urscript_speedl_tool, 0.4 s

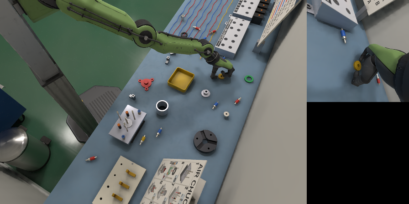R 296 934 637, 6 94 -34, 98 0 18, 25, tips 16 19 107, 16 74 107, 6 44 74, -10 40 66. Base. Camera 933, -5 88 48, 100 5 0

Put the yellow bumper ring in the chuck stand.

speedl(in_tool([0.000, 0.000, 0.001, 0.00, 0.00, 0.00]), a=5)
rq_move(197)
set_thumb([0.000, 0.010, 0.000])
set_index([0.000, -0.010, 0.001])
set_middle([0.000, 0.000, 0.000])
set_ring([0.000, 0.000, 0.000])
set_base([0.000, 0.000, 0.000])
